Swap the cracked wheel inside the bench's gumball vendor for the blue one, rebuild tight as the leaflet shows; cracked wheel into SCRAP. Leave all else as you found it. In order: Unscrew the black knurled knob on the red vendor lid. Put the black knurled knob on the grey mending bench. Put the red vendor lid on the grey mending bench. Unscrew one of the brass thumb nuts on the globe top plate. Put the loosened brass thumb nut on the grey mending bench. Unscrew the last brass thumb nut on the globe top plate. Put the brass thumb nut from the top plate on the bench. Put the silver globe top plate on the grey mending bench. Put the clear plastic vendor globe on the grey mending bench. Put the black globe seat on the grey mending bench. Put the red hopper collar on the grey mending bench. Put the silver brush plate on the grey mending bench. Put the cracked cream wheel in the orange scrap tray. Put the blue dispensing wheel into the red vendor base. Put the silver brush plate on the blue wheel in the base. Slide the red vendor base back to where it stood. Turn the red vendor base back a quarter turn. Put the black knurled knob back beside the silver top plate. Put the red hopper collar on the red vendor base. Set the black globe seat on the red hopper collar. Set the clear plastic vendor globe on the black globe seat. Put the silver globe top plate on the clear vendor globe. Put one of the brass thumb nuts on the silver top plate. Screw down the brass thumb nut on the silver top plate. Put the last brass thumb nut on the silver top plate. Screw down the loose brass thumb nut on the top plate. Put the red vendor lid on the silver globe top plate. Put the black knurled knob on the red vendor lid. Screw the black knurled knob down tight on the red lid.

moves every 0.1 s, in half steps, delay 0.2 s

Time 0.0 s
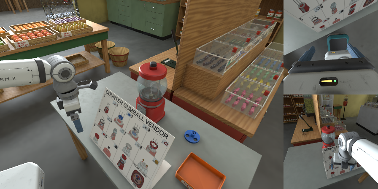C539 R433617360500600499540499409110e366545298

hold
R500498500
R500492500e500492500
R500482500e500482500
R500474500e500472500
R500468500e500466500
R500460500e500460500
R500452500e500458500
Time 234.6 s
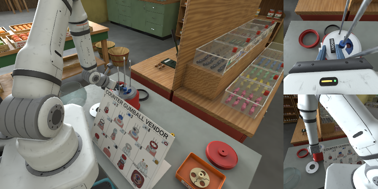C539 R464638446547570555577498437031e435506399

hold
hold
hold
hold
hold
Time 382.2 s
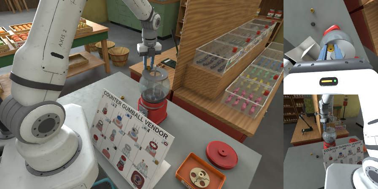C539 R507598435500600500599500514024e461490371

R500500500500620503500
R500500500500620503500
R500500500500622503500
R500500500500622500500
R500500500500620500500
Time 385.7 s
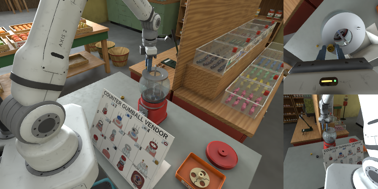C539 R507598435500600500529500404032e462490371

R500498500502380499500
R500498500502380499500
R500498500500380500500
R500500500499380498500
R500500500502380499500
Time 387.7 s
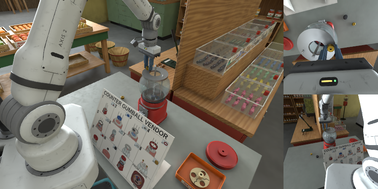C539 R507598435500600500439500579024e462490371

R500500500498620501500
R500500500500620500500
R500500500500620500500
R500500500500620500500
R500500500498620501500
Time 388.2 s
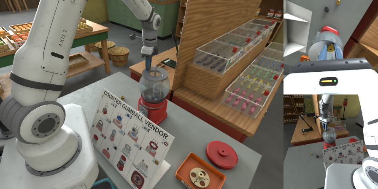C539 R507598435500600500541500591024e462490371

R500500500498620501500
R500500500500620500500
R500500500500620500500
R500500500501620502500
R500500500501620502500
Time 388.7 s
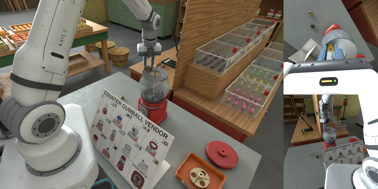C539 R507598435501600500600499503024e462490372

R500500500500620503500
R500500500500620503500
R500500500500620503500
R500500500500620500500
R500500500500620500500
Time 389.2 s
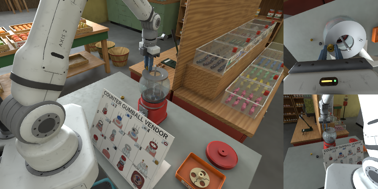C539 R507598435500600500546500411024e462490372

R500500500500620500500
R500500500500620500500
R500500500500620500500
R500500500500620500500
R500500500500620500500
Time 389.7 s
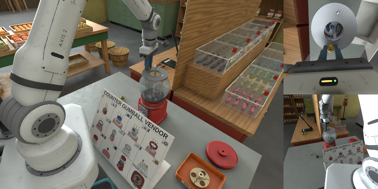C539 R507599435500600500440500420024e462490372

R500500500501620502500
R500500500501620502500
R500500500498612501500
R500500500498572501500
hold
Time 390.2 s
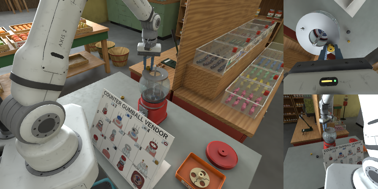C539 R507599435500600500402500518024e462490371

hold
hold
R500500500500500500510
R500500500500500500508
hold
hold
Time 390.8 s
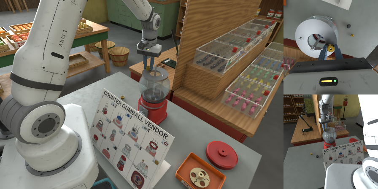C539 R507599435500600500408501539026e462490372

R500500500501476502500
R500500500500430500500
R500500500500398500500
R500500500500390500500
R500500500502388499500
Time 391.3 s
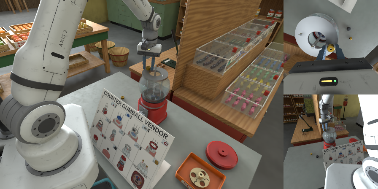C539 R507599435500600500401500516032e462490372

R499498498502388499500
R499498498500388500500
R500500500500388500500
R500500500500388500500
R500500500500388500500
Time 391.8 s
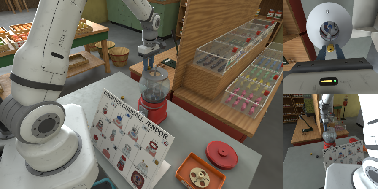C539 R507599435500600500436500423032e462490371

R500500500500388500500
R500500500500388500500
R500498500500388500500
R500498500502388499500
R500500500502388499500
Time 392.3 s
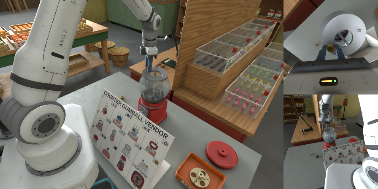C539 R507599435500600500535500406032e462490372

R499500498500388500500
R499500498499388498500
R500500500500388500500
R500498500500414500469
R500500500500458500500
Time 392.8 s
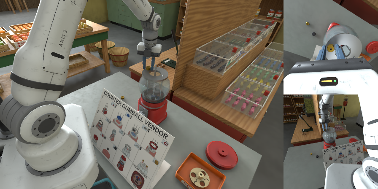C539 R507599435500600500599500483032e462490372

R500500500
hold
hold
hold
R500498500500524500500
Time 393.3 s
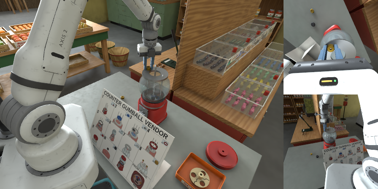C539 R507599435500600500597500523024e462490372

R500500500500570500500
R500500500500602500500
R500500500500610500500
R500500500500612500500
R500500500500612500500
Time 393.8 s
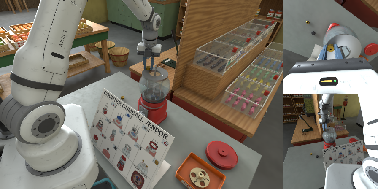C539 R507599435500600500595500469024e462490372

R500500500498612501500
R500500500498612501500
R500500500500612500500
R500500500500612500500
R500500500500612500500
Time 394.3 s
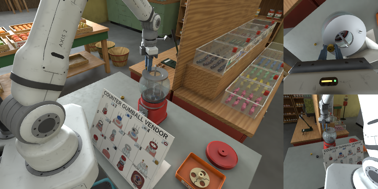C539 R507599435500600500521500402024e462490372

R500500500500612500500
R500500500500612500500
R500500500500614500500
R500500500501614502500
R500500500501614502500
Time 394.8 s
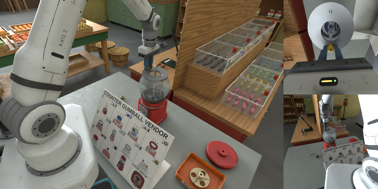C539 R507599435500600500427500432024e462490372

R500500500500616500500
R500500500498614501500
R500500500498590501500
R500500500500546500500
R500500500
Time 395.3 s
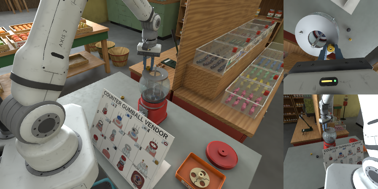C539 R507599435500600500404500528025e462490372

hold
hold
R500500500500500500512
hold
hold
hold
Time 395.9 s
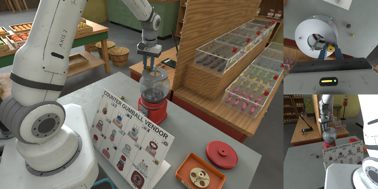C539 R507599435500600500408500538030e462490372

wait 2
R500486500
R500472500
R494458502500494500500
R488454508500486500500
R476456521500468500500
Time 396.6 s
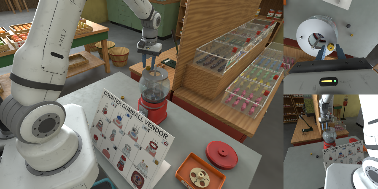C539 R507596435500600500408500538035e461489371

R462462530500450500500
R451472539500434500500
R448486541500422500500
R451516539500416500500
R458548533500414500500
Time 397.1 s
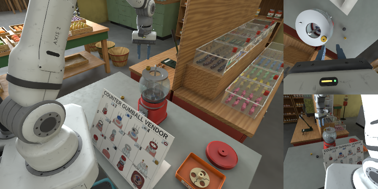C539 R499585441500600500400500503035e456487370

R461576528500412500500
R465590527500410500500
R465596527500408500500
R464598525501408502500
R464596525501406502500
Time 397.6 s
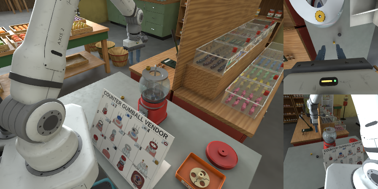C539 R488599450501600500429500429035e454492379

R467596526502406499500
R465596527502408499500
R465596527500408500500
R465596527500406500500
R464596525501408502500
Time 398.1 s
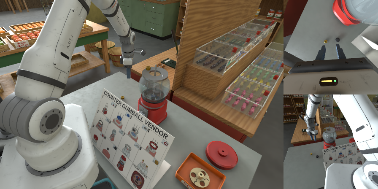C539 R479626457500600500509500400035e454505394

R464592525501410502500
R468588524502414499500
R473574521502426499500
R479558515500442500500
R485538510501462502500
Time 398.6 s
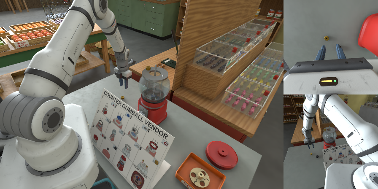C539 R469652465500600500581500441035e452522408

R492524506503478500500
R497510503502490499500
R500502500500496500500
hold
R500500500
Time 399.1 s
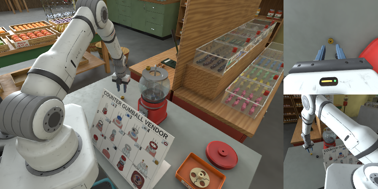C539 R466662467500600500596500471035e451530412

hold
hold
hold
R500510500
R500522500
R500538500
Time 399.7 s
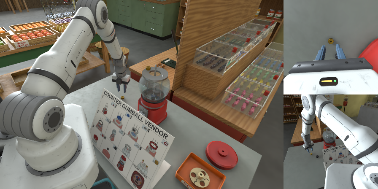C539 R466662468500600500596500471035e451530412

R501548502
R500548500
R500540500
R500530500
R500524500
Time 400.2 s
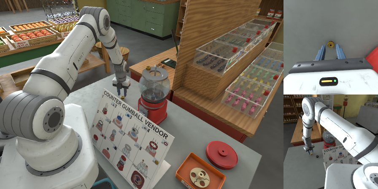C539 R466672468500600500596500471035e452538415

R500512500
hold
hold
R500500500500500500465
hold
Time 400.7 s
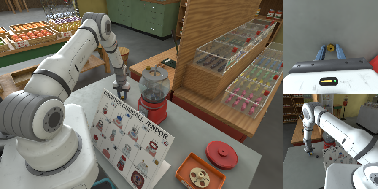C539 R466677468500600500596500471035e452542417

hold
R500498500
hold
hold
hold
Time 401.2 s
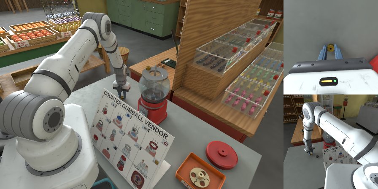C539 R466677468500600500596500471024e452542417

hold
R500488500
R500472500
R502448496500492500500
R504430489500480500500
R509414482500466500500
R510404475500454500500
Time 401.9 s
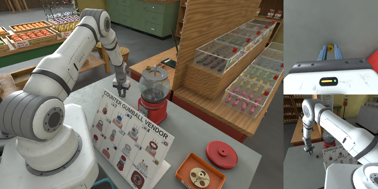C539 R466671468500600500596500473024e452537415

R511400472499448498500
R511400472499446498500
R511400472498446501500
R512400474498448501500
R514400473500448500500
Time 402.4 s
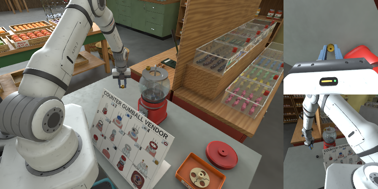C539 R469646461500600500599499515024e451516404

R512402471500446500500
R515404469500446500500
R524406466499444498500
R533412459499444498500
R541418452500444500500
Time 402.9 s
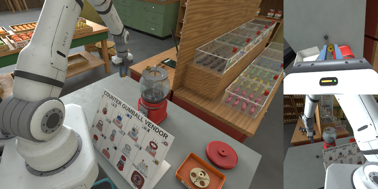C539 R472619453500600501580500561024e450498389

R553430445500446500500
R560442441500448500500
R567454437499450498500
R572462436499452498500
R575468436500454500500
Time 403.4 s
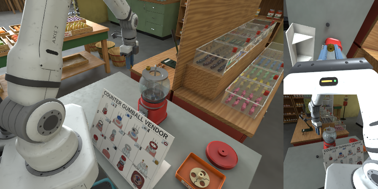C539 R484599439500600501540499592024e451486372

R576470435500456500500
R576472432499456498500
R573472435499456498500
R568478447499456498500
R564486464499458498500
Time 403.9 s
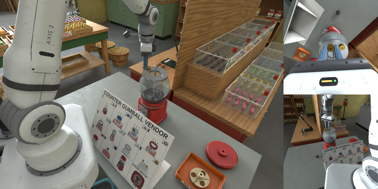C539 R504590422500600500498500600024e456482360

R559504489500458500500
R553518510500458500500
R540528519502466499500
R524532516502476499500
R511532507
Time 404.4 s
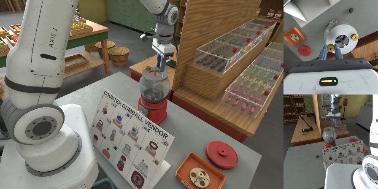C539 R521588415499600500459500591024e463485359

R503532500
R499528498
R497522500
hold
R500506500500500500500
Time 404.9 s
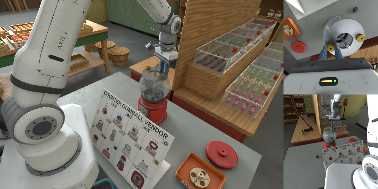C539 R525597416500600500449500586024e468488363

hold
hold
R500506500500550500500
R500506500498600501500
R500506500498618501500
R498506501498620501500
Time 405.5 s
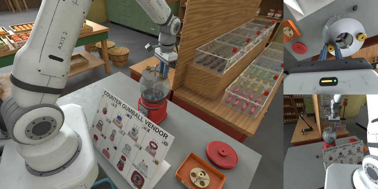C539 R525598417500600500462500592024e468489363

R498506501500622500500
R498506501500622500500
R498506501500622503500
R498506501500622503500
R498506501500622500500
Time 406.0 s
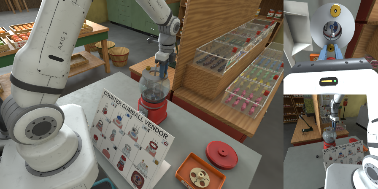C539 R525598416501600500565500576023e468489363

R498506501500622500500
R498506501500622503500
R498506501500622503500
R500506503501622502500
R501506502501622502500
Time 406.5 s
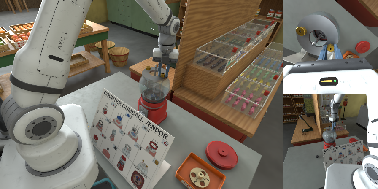C539 R524598416500600500597500474023e468489363

R501506502500622503500
R501506502500622503500
R501504502501622502500
R501504502500622500500
R500504500500622500500
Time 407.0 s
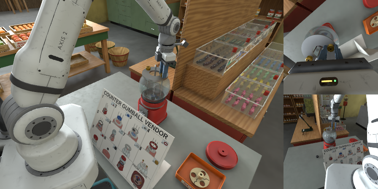C539 R524598417500600500519500402023e468489363

R500504500500622500500
R500504500500622500500
R500504500500622500500
R500504500501622502500
R500504500500622500500
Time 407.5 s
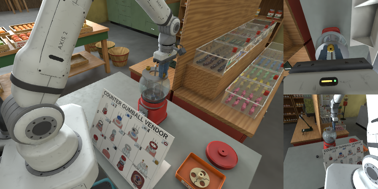C539 R524598417500600500420500441023e468489363

R500504500498622501500
R500504500500614500500
R500504500500572500500
hold
hold
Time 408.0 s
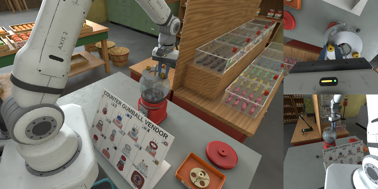C539 R525598417501600500411501545023e468489363

hold
R500504500501502502510
R500504500500502500509
hold
hold
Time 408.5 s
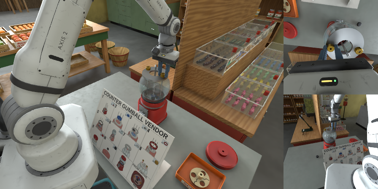C539 R525598417500600500416500555029e468489363

R499498498501474502500
R499498498500426500500
R500500500500392500500
R498500501500382500500
R500498500500380500500
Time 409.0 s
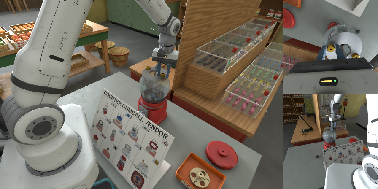C539 R525598417500600500402500522032e469489363

R500498500500380500500
R500500500500380500500
R500500500502380499500
R500500500502380499500
R499498498500380500500
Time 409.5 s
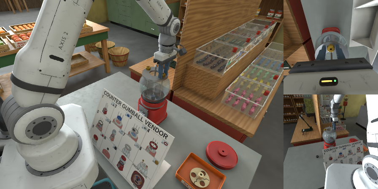C539 R524598417500600500438500422032e469489364

R499498498500380500500
R500500500500380500500
R500500500500380500500
R500500500500380500500
R500498500500380500500
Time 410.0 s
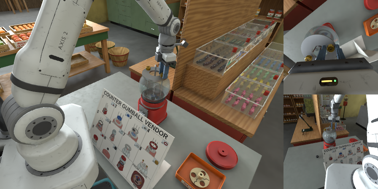C539 R524598417500600500543500410032e469489363

R500498500502380499500
R500500500502380499500
R500500500500380497500
R500498500499380498500
R500498500500380500500
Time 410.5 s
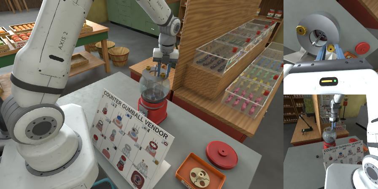C539 R524598417500600500600500500032e469489363

R500500500500380500500
R500500500502380499500
R500498500502380499500
R499498498500380500500
R499500498500380500500
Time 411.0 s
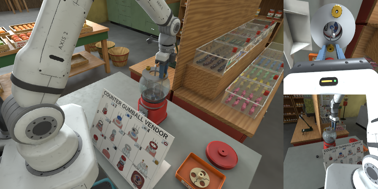C539 R524598417500600500544500590032e468489363

R500500500500380500500
R500498500502408499468
R500498500502454499500
R500500500
hold
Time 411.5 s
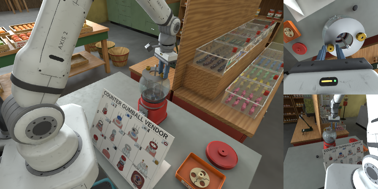C539 R524598417500600500450500587032e468489363

hold
hold
R500500500500528500500
R500500500500574500500
R500500500498608501500
R500500500498618501500
